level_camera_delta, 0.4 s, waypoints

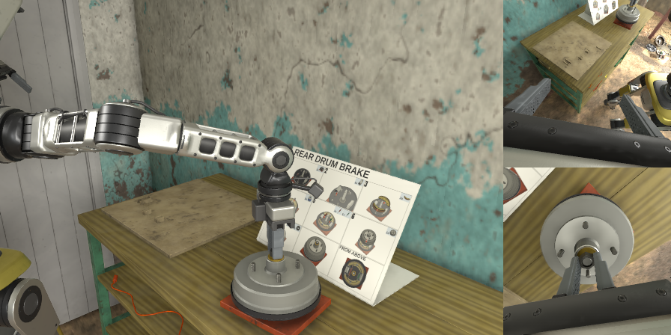R 40 487 853, 0 100 0, 26 0 -96, 21. L -729 242 1389, 74 64 -20, -33 9 -94, 110. Base. Camera 631, -1 34 94, 100 2 0

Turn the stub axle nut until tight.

R501500499500603500494 L500500500 B500500500
